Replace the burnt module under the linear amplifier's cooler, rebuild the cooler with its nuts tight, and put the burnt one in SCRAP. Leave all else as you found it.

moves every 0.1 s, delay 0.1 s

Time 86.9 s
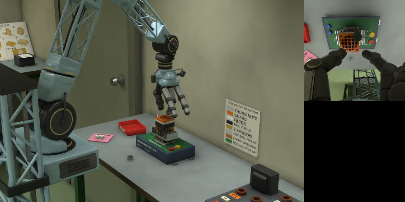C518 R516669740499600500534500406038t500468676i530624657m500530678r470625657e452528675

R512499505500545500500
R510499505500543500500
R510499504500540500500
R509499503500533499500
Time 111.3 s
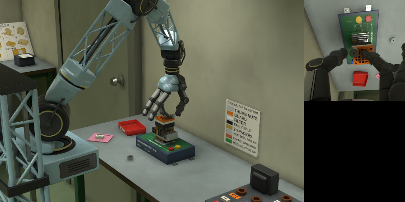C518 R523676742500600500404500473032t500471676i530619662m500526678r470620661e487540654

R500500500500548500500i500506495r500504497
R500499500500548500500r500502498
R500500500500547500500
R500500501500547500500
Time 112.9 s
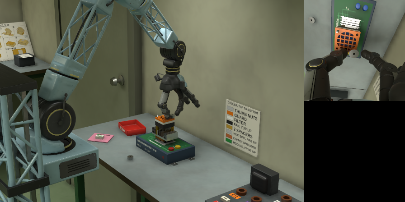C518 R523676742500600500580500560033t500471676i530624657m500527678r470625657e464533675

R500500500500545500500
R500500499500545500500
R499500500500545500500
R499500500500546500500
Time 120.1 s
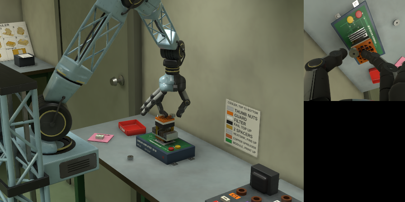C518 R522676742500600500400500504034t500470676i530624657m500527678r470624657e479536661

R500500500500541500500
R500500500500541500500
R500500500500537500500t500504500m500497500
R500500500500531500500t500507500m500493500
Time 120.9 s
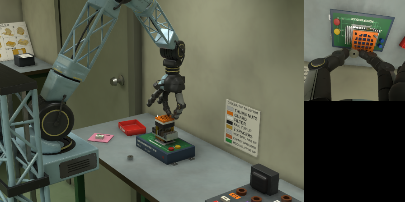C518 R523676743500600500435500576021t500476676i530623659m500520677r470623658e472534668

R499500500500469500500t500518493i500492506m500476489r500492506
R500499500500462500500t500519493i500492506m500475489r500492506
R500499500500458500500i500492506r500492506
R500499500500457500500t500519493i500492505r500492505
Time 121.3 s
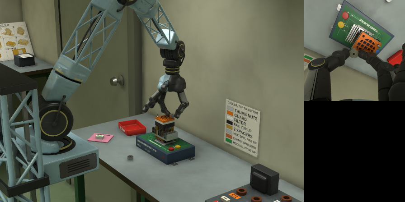C518 R523676743500600500405500531018t500477675i530613666m500518677r470613666e476535664

R500500500500458500500i500492505r500492505
R500500500500458500500i500492505r500492505
R500500500500458500500i500492505r500492505
R500500500500459500500i500492504r500492505
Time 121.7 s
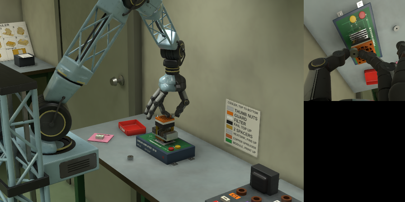C518 R522676742500600500405500468018t500478675i530603673m500519677r470603672e482538659

R500499500500471500500r500493503
R500497500500488500500i500496502
Ri500496501r500497501
R500498500
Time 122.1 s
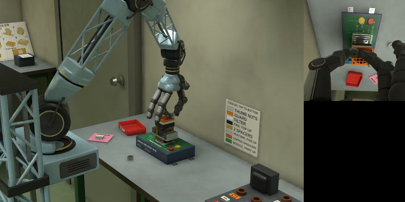C518 R522676742500600500417500444018t500478675i530596676m500519677r470596675e484539656

hold
hold
R500493500
R500486500
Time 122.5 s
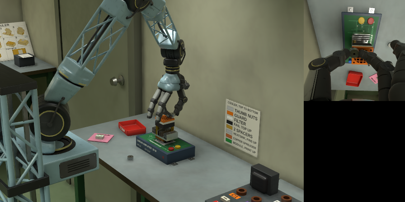C518 R523675742500600500417500444018t500478675i530594676m500519677r470596676e484538656

R499479499
R497478498500499500500
R491487495500498500500
R484499490500497500500
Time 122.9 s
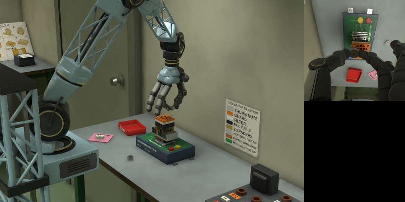C518 R521667741500600500418500443018t500478675i530594676m500519677r470596676e479534653

R475511484500496500500
R466518478500494500500
R459523473500493500500
R455526471500492500500
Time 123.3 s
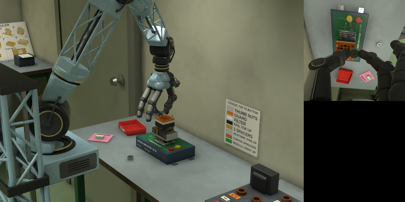C518 R509672734500600500422501438018t500478675i530594676m500519677r470596676e474531651

R454529471500492501500
R456533472499492501500
R462540475499493501500
R469546480500494501500
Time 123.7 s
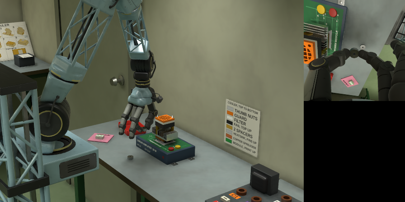C518 R490686722500600500430500429018t500478675i530594676m500519677r470596676e468528649

R480546488
R489541493500498500500
R495531497
R498520499
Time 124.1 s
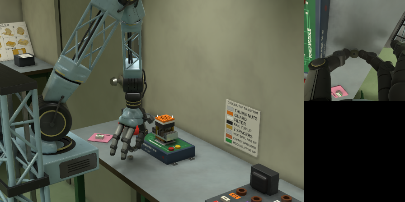C518 R482706717500600500434500425018t500478675i530594676m500519677r470596676e475534660

R499509500
R500502500
hold
hold
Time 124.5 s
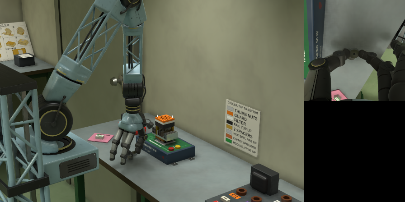C518 R482709717500600500434500425018t500478675i530594676m500519677r470596676e477536665

R500505500
R500511500
R501514500
R501513500t500513495m500480492r500499500
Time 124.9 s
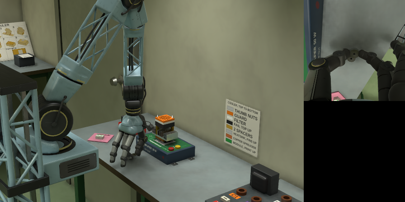C518 R482713717500600500434500425018t500478675i530594676m500519677r470596676e479538667

R500510500t500504499m500493498
R500507500t500499500m500500501r500501500
Rm500500499r500501500
Rm500500499
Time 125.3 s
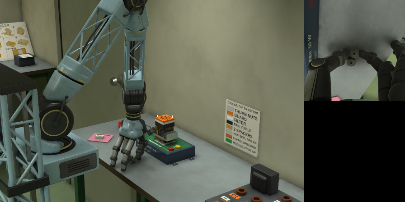C518 R482717717500600500434500425022t500476676i530594676m500521678r470596676e480540671

Rt500499500m500500499
Rt500497500i500504498m500503500r500503498
Rt500493500i500512494m500506500r500512494
Rt500492500i500516492m500506500r500517490
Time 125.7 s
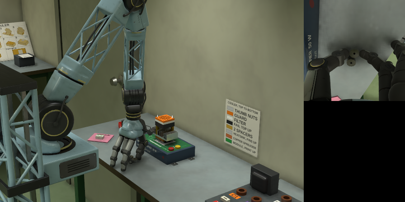C518 R482717717500600500434500425027t500474675i530599674m500524677r470600674e480540672

Rt500493500i500519488r500516490
Rt500498500i500514491r500515489
R500499499i500511492r500512491
R500492499t500502500i500507495r500508493
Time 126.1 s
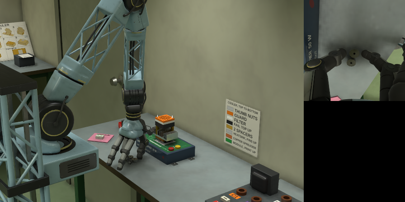C518 R482717717500600500434500425037t500468676i530618662m500528677r470620661e480540671

R500484500t500505499i500505496m500493498r500503498
R500474500t500511497i500497503m500482495r500495504
R500468500t500502500i500503498m500498500r500501499
R500471499t500497501m500507502
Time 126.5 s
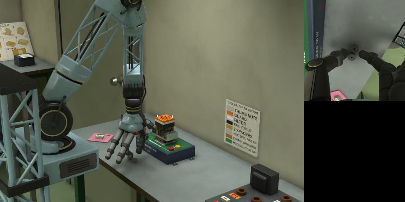C518 R482706717501600500433501425019t500475674i530621660m500517675r470620661e476535662

R500480499m500511503
R500490500r500502498
hold
hold
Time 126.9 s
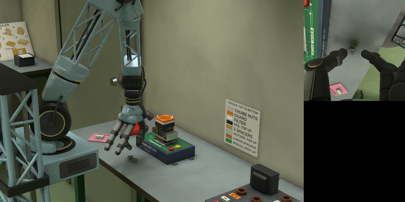C518 R482700717500600500434500425034t500471675i530624657m500528678r470624657e473532657

hold
R500500500t500496502i500499501m500503502r500499502
Rt500486505i500491507m500518505r500491508
Rt500459506i500483513m500536505r500479516
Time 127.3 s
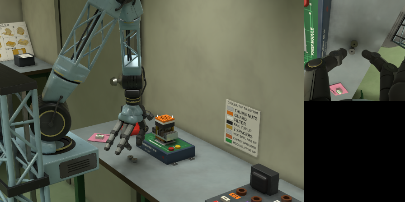C518 R482700717500600500434500425045t500466678i530622660m500534680r470622659e473532657

Rt500445500i500474517m500552499r500471518
Rt500452495i500477513r500475513
Rt500474495i500483508r500485507
Rt500487496m500512497
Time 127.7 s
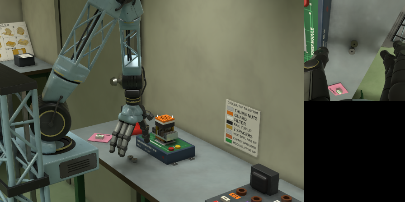C518 R482700717500600500434500425147t500413678i530594677m500583680r470593677e473532657

Rt500493497m500507498
hold
R500495500t500502499i500495501m500497500r500496500
R500487500t500506500i500492501m500493500r500493500
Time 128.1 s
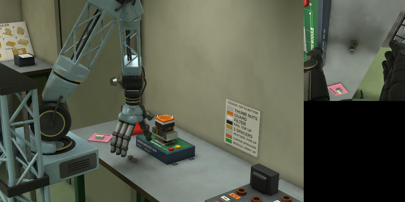C518 R482700717500600500434500425153t500408676i530591678m500590678r470590678e473532657

R500476500t500509500i500490500m500490500r500491500
R501464500t500510499i500490499m500490499r500490499
R503455502500505500500t500509499i500490499m500490499r500490499
R508450506499513500500t500508500i500490500m500490500r500490500
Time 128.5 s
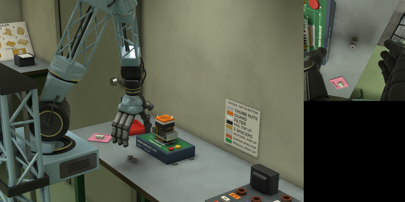C518 R482688717500600500433501426135t500419676i530578678m500577678r470578678e466527650

R514456512499523501500t500507500i500490500m500490500r500490500
R521469519500534501500t500507500i500490500m500489500r500489500
R526482523501540500500t500507500i500489500m500489500r500489500
R527492524501542500500t500508499i500489500m500489500r500489500
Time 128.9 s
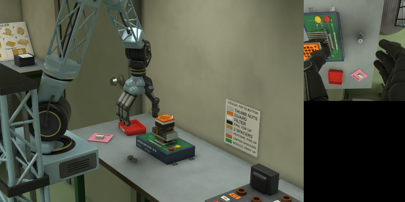C518 R491670724500600500406500466110t500429676i530563678m500562678r470563678e455522647

R527498523500542500500t500508499i500489500m500489500r500489500
R527499522500543500500t500509499i500489500m500490500r500489500
R527499523500543500500t500509500i500495500m500495500r500495500
R526499523501543500500t500510500i500495500m500496500r500496500
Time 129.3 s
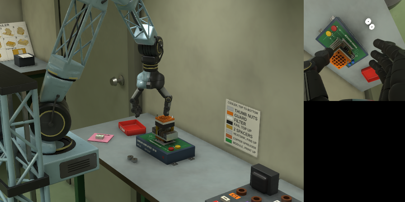C518 R501670733500600500403500522091t500437676i530552678m500551678r470552678e460525653

R527499523501543499500t500511500
R524499520500538499500t500501500r500497500
R518500516500530500500t500500501i500499500r500499500
R512505510501519500500t500502500
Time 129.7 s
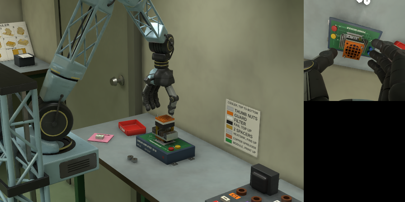C518 R513670743499600500436500577082t500444676i530549678m500549678r470549678e466530663

R507509505501510499500i500498500m500499500r500499500
R502507502500504499500t500511499i500495500m500495500r500495500
Rt500501500i500501500m500500499r500499500
Rt500501500i500502500m500501500r500501500
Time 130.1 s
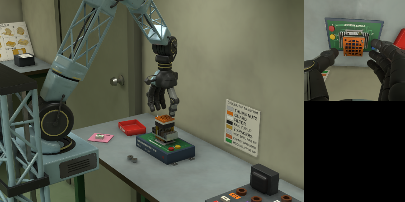C518 R514672745500600500444500583073t500450676i530546678m500546678r470546678e468531666

R500500499
Ri500501500
R500505499
R501511498
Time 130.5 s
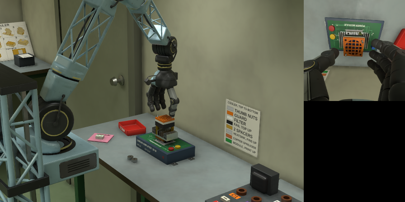C518 R514673744500600500443500582076t500449676i530548678m500548678r470548678e468531666

R501516499
R501517500t500501500i500499500m500499500r500499500
R500514500t500505500i500495500m500495500r500495500
R500509500t500508500i500492500m500492500r500492500
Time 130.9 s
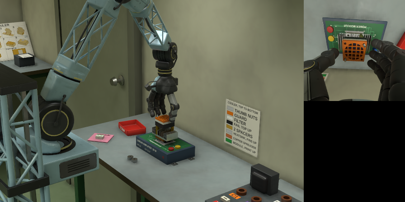C518 R515680744500600500443500582074t500450676i530547678m500547678r470547678e472534668

R500504499t500511500i500490500m500490500r500490500
Rt500512500i500489500m500489500r500489500
R500500500t500503500i500499500m500498500r500499500
Rt500504499i500498499m500498499r500498499
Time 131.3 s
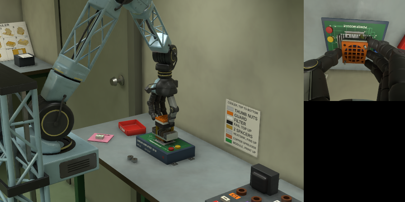C518 R515681744500600500443500582058t500458676i530539678m500539678r470539678e472534668

Rt500507498i500497499m500497499r500497499
hold
Rt500508499i500495500m500495500r500495500
hold
hold
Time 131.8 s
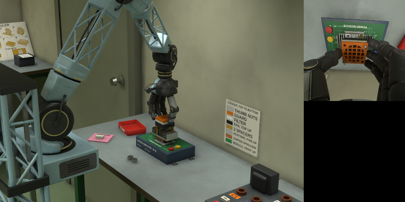C518 R515681744500600500443500582056t500459676i530538678m500538678r470538678e472534668

hold
hold
R500494500
R500488499
R500480499
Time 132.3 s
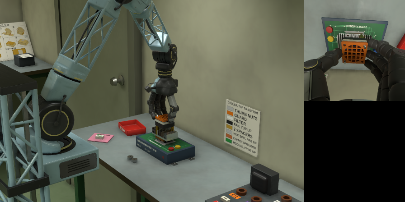C518 R515679744500600500443500582056t500459676i530538678m500538678r470538678e472534668

R500476500
R498477498
R495483496
R488495492
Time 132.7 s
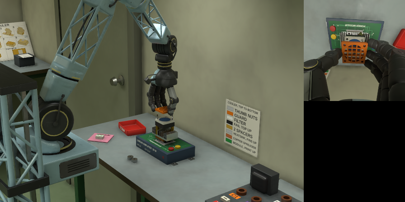C518 R514669743500600500443500582056t500459676i530538678m500538678r470538678e466530664

R481507488
R472516482
R465522477
R461528474
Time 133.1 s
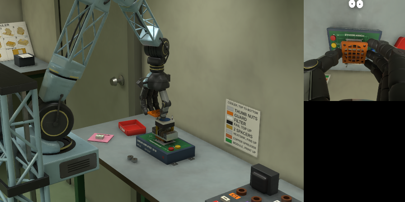C518 R504674737500600500443500582056t500459676i530538678m500538678r470538678e462528662

R461534473
R467542477
R475546483
R484544490500500501500
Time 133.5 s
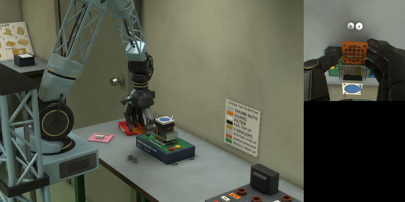C518 R489690726501600500443500582056t500459676i530538678m500538678r470538678e459527663

R491538494
R496528497
R499518499
R500508500
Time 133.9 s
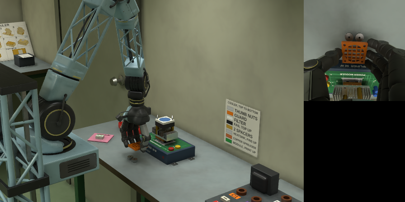C518 R485706724500600500443500582056t500459676i530538678m500538678r470538678e466533673

R500502500
hold
hold
R495502497
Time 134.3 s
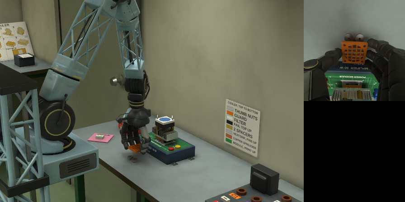C518 R485707724500600500443500582056t500459676i530538678m500538678r470538678e467534675

R491504493
R488507490
R488510490
R492513494
